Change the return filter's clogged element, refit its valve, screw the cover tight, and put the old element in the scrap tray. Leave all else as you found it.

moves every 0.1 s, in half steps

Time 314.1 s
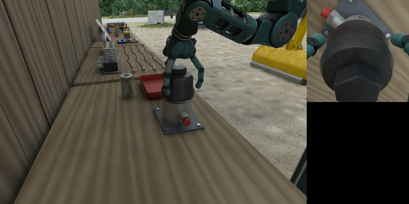C528 R518557390500600500531500405113t500436653i556533653m444532653e586517391

R498500501501556502500i499500500
hold
R502498499499502498500
R502498499
hold
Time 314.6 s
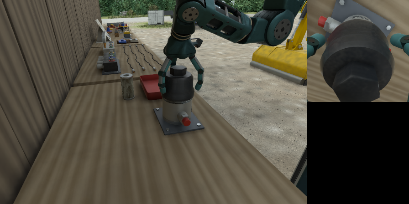C528 R518557390500600500515500401113t500436653i556532653m444532653e582516390

Rt500503500i498499500m501500500
Rt500508500i493496500m506497500
Rt500511500i490494500m509495500
Rt500509500i490494500m509495500
R500500500t500495500i501500500m509495500
Rt500502500i492495499
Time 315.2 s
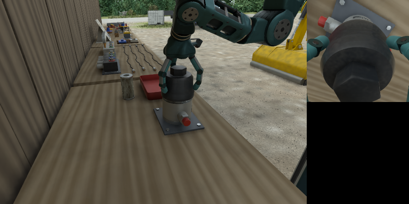C528 R518557390500600500515500401100t500441653i550529653m450529653e582516390

Rt500517499i474485496m524486496
Rt500532495i459476488m539477488
Rt500534494i456475486m543475486
hold
hold
R500498500500470500500
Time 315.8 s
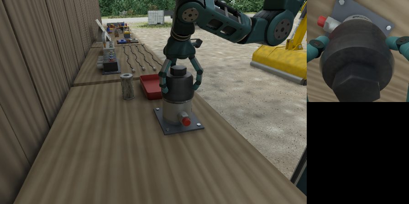C528 R518557390500600500515500401096t500443652i548528652m452528653e582516390

R500498500500438500500
R501498502501426502500
R501498502501426502500
R498500501500426500500
R498500501500426500500
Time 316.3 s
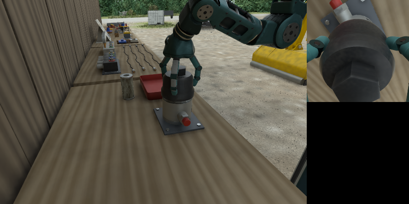C528 R518557390500600500572500430096t500443652i548528652m452528653e591518393

R500498500498428501500
R498498501498432501500
R498494501501458502500
R500490500501486502500
hold
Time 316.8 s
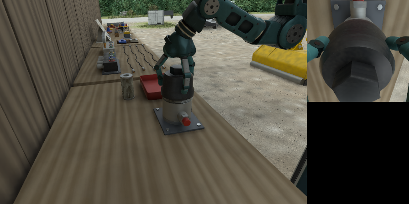C528 R518556390500600500595500470096t500443652i548528652m452528653e596519395

hold
hold
R501498502500500500500
Ri456476485
R500498500i456476485
